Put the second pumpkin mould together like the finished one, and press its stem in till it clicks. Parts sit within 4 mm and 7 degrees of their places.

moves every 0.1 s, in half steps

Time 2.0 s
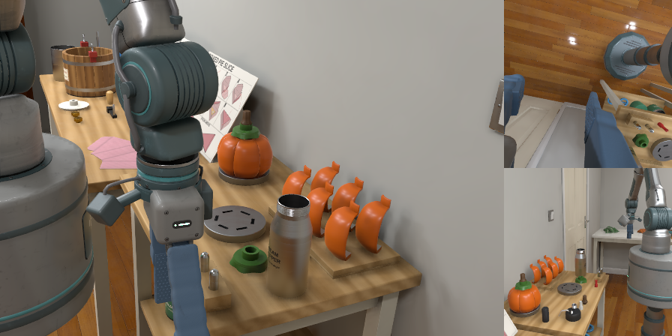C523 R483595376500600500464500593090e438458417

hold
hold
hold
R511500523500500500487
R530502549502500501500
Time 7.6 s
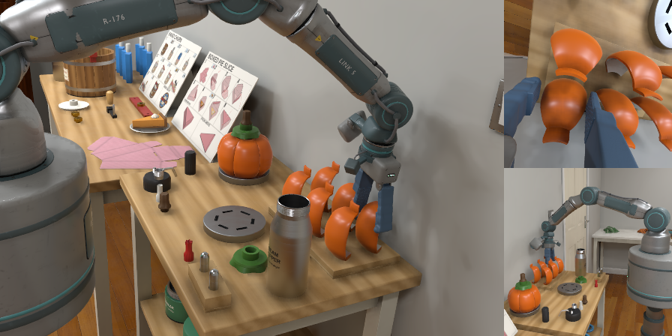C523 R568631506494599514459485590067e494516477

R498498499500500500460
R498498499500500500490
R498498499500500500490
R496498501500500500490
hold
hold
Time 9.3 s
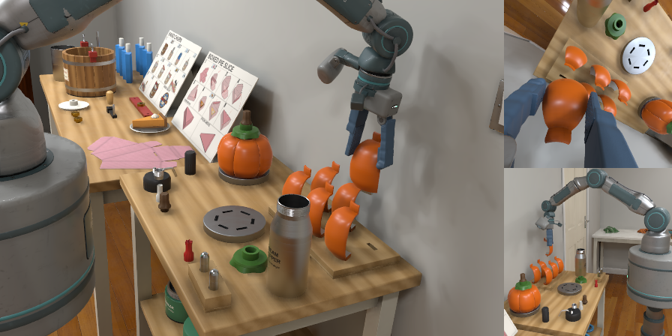C523 R558595507490599511427485566066e482490477

R418472509499404502500
R416496509497404501500
R418510509497404501500
R419520508499404502500
R421526508499404502500
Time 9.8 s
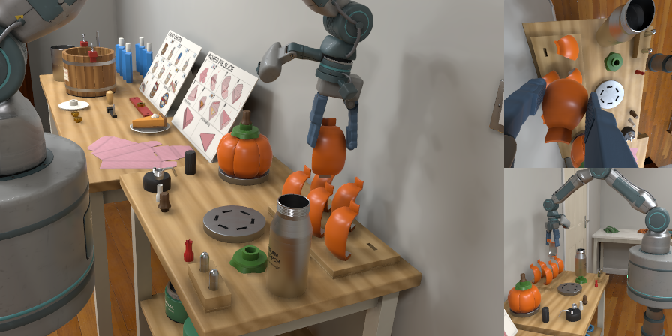C523 R537595509485599498402485487066e472480482

R421528508500404500500
R421528508500404500500
R421528508500404500500
R423534509500406500500
R425550508500408500500
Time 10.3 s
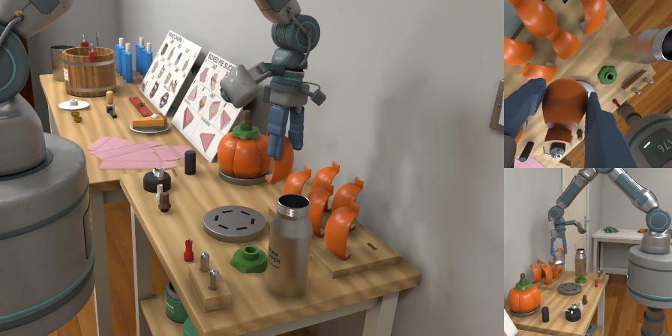C523 R517604512492599487447485417066e463473488

R432566506500414500500
R450578504500440500500
R471578503500466500500
R487562500500486500500
R496540499
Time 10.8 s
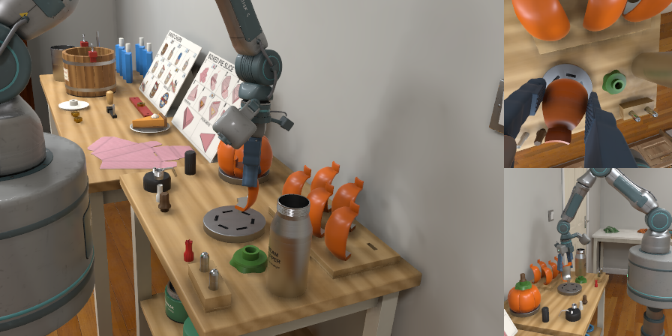C523 R507623513498599484492484402066e465479496

R499518497
hold
R499496497
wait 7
R499498497
hold
hold
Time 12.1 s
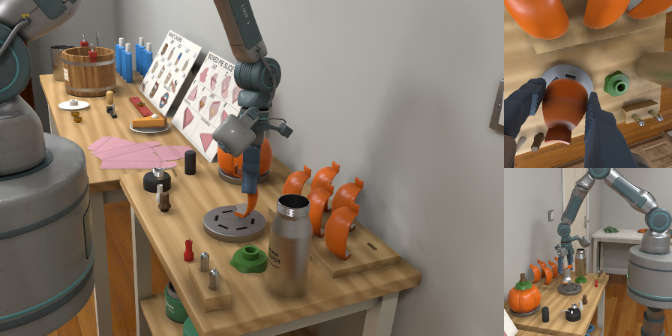C523 R507625513499599484491484402066e466481496

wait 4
R501496498
R505498498
R509500499
R511500500
R509498499
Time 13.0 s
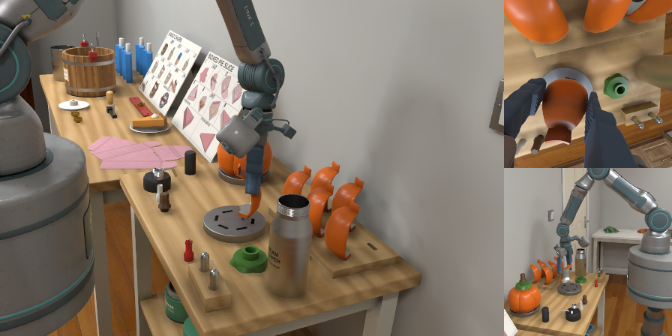C523 R509626513498599484491484402066e467482496

R508498496
R510500497
R509500499
R509498499
R509498499
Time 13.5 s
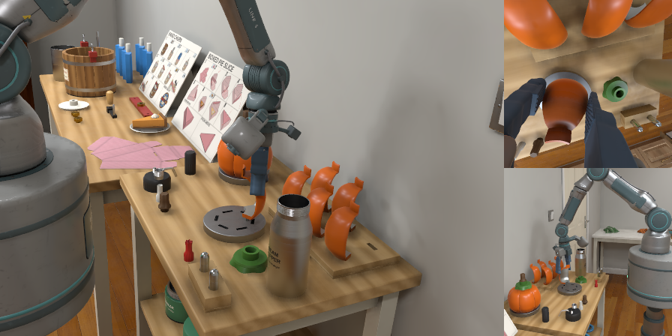C523 R512626513498599484491484402066e468483496

R509500499
R509500499
R509500499
R507500498
R505502498
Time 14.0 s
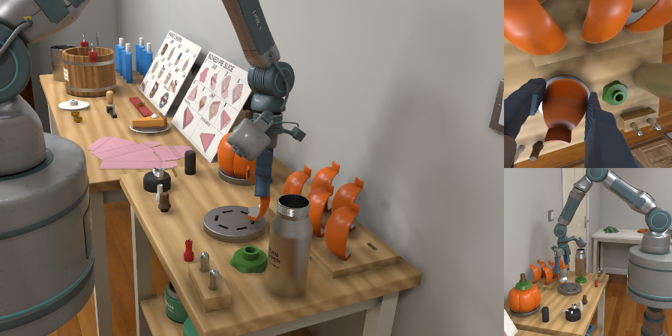C523 R514627513498599484491484402066e470484496

R501504498
R499508497
R499508497
R499510497
R498508499
